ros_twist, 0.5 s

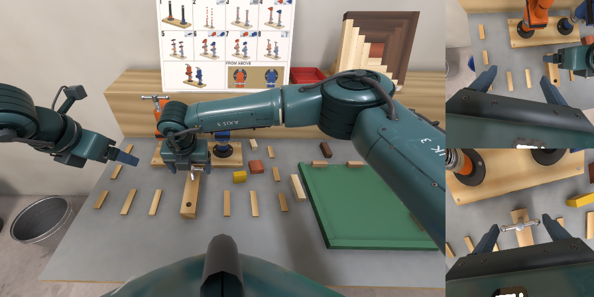R 461 92 79, 21 -1 -98, -2 -100 0, 91. L 417 253 183, 46 -18 -87, -35 -94 0, 91. Base. Head 0 44. Camera 111 0 501, 72 0 -69, 0 -100 0

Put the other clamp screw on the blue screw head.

right_twist: {linear: {x: 0.000, y: 0.000, z: -0.004}, angular: {x: 0.00, y: 0.00, z: 0.02}}
right_gripper: {position: 0.068}
left_twist: {linear: {x: 0.000, y: 0.000, z: 0.000}, angular: {x: 0.00, y: 0.00, z: 0.00}}
left_gripper: {position: 0.091}
cmd_vel: {linear: {x: 0.000, y: 0.000}, angular: {z: 0.000}}
head: {pan: 0.00, tilt: 0.00}
